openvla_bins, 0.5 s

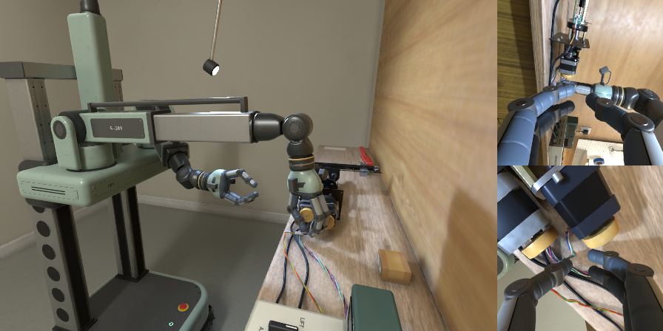R 146 151 676, 14 98 17, 63 5 -78, 18, tips 0 -18 146, 12 17 147, -12 18 147. L 10 71 808, 87 12 -48, 4 -98 -17, 13, tips 0 16 145, 12 -15 146, -12 -14 146. Camera 1224, 0 -96 -27

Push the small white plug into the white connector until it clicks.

129 131 131 128 128 128 37 128 128 128 128 128 128 128 128 128 128 128 128 128 128 128 26 128 128 128 128 128 128 128 128 128
